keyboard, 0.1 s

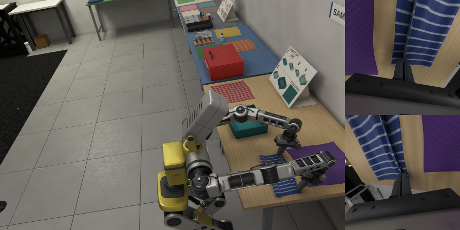R 463 1184 867, -47 88 -2, 88 47 3, 1. L 436 1185 1107, -32 95 -1, -95 -32 -3, 2. Base. Camera 2006, -9 59 80, 99 15 0

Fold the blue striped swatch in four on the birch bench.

R> s1 l3 z11 L> l3 z13
